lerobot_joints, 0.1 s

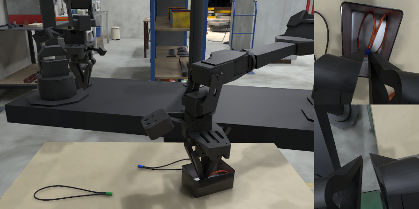R joints 44 -1 109 -2 72 121, 309 -237 148, 3 -1 -100, 97 23 2, 13. L joints 42 55 41 1 85 -21, 485 84 30, -2 0 -100, 89 46 -2, 6. Camera 996 109 355, -92 -20 -33, -22 98 0
{"right_j1.pos": 44.1, "right_j2.pos": -1.3, "right_j3.pos": 108.7, "right_j4.pos": -1.6, "right_j5.pos": 72.1, "right_j6.pos": 121.2, "right_grip.pos": 19, "left_j1.pos": 42.0, "left_j2.pos": 54.8, "left_j3.pos": 41.0, "left_j4.pos": 0.6, "left_j5.pos": 85.2, "left_j6.pos": -20.7, "left_grip.pos": 9}

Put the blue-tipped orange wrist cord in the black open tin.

{"right_j1.pos": 44.1, "right_j2.pos": -1.3, "right_j3.pos": 108.7, "right_j4.pos": -1.6, "right_j5.pos": 72.1, "right_j6.pos": 121.2, "right_grip.pos": 20, "left_j1.pos": 42.0, "left_j2.pos": 55.4, "left_j3.pos": 41.4, "left_j4.pos": 0.6, "left_j5.pos": 84.5, "left_j6.pos": -20.7, "left_grip.pos": 0}
